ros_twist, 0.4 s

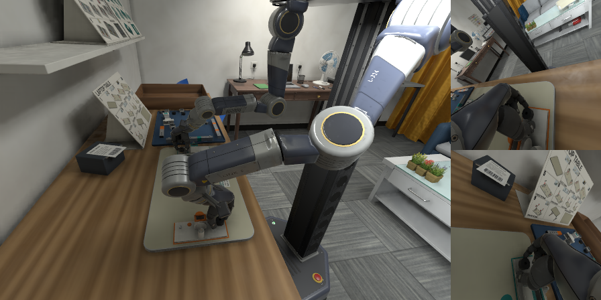R 454 -310 833, 0 0 -100, 61 -80 0, 17, tips 15 25 124, 15 70 126, 7 43 70, -10 41 62, -22 40 55. L 452 113 832, 0 1 -100, 93 37 0, 17, tips 14 -24 124, 16 -69 125, 6 -43 70, -10 -40 62, -22 -40 56. Base. Camera 630 470 1298, -39 -77 -51, -91 42 5

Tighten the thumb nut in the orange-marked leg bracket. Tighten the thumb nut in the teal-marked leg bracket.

right_twist: {linear: {x: 0.001, y: 0.002, z: 0.023}, angular: {x: 0.00, y: -0.01, z: 1.35}}
right_gripper: {position: 0.018}
right_thumb: {thumb_x: 0.000, thumb_y: 0.000, thumb_z: 0.000}
right_index: {index_x: 0.000, index_y: 0.000, index_z: 0.000}
right_middle: {middle_x: 0.000, middle_y: 0.000, middle_z: 0.004}
right_ring: {ring_x: 0.000, ring_y: 0.000, ring_z: 0.006}
right_little: {little_x: -0.001, little_y: -0.001, little_z: 0.006}
left_twist: {linear: {x: -0.003, y: 0.000, z: 0.023}, angular: {x: 0.00, y: -0.01, z: 1.62}}
left_gripper: {position: 0.017}
left_thumb: {thumb_x: 0.000, thumb_y: 0.000, thumb_z: 0.000}
left_index: {index_x: 0.000, index_y: 0.000, index_z: 0.000}
left_middle: {middle_x: 0.000, middle_y: 0.000, middle_z: 0.006}
left_ring: {ring_x: 0.000, ring_y: 0.000, ring_z: 0.003}
left_little: {little_x: -0.001, little_y: -0.001, little_z: 0.003}
cmd_vel: {linear: {x: 0.000, y: 0.000}, angular: {z: 0.000}}
